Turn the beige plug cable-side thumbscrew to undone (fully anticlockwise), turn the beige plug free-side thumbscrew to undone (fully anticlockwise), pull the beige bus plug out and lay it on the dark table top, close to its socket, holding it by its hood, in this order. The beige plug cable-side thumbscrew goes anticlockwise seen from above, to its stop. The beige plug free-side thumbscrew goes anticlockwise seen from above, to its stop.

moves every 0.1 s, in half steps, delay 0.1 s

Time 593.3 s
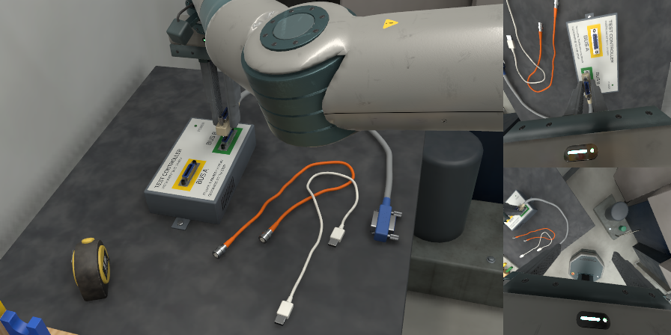C541 R566559465500600500588500547128e649509455 L476632435500600500404500529017e506562355

hold
hold
hold
hold
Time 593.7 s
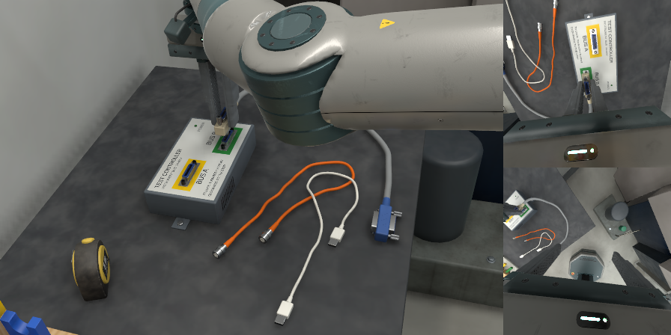C541 R565560465500600500588500547128e648509454 L475632435500600500404500529017e506562355

L513496495500498500500
L524496489500496500500
L542494482500494500500
L558494474502492499500
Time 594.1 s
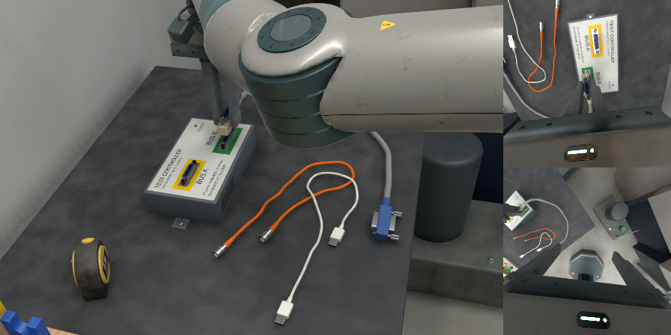C541 R565559465500600500588500547128e648509454 L477632435500600500404500528017e505562353

L572500470501490497500
L577512466499488498500
L567534473499486498500
L548556480499486498500e503528486
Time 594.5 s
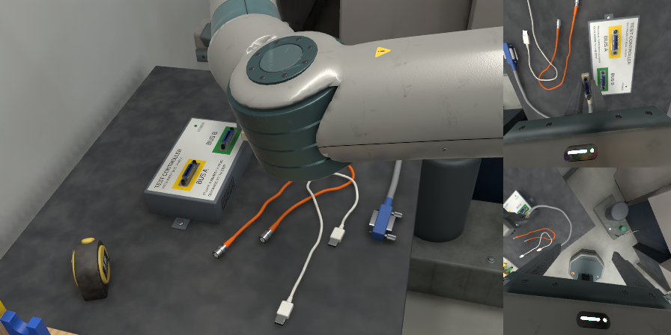C541 R565559465500600500588500547128e648509454 L487632430499600501403499523017e503564345

L528566489499488498500
L515564494499492498500
L507552497500494500500
L506542498
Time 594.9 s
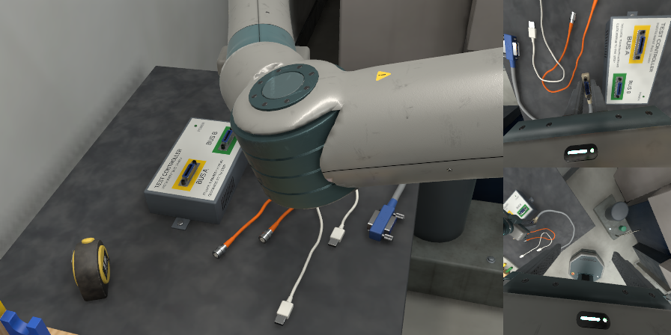C541 R565559465500600500588500547128e648509454 L493643428501600500401501516017e504569343

L504528499
L504520499
L504510499
L504504499
